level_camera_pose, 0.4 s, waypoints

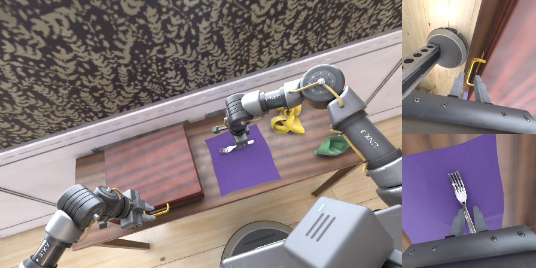R 34 860 432, 0 100 0, -26 0 97, 20. L -292 767 135, 35 94 2, -27 8 96, 23. Base. Camera 883, -13 86 49, 99 15 0
R508715358500600500474500597020 L427692284535594502473508596023 B500500500

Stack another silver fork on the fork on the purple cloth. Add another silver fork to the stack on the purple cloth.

R509709358500600501474499597020 L428694284
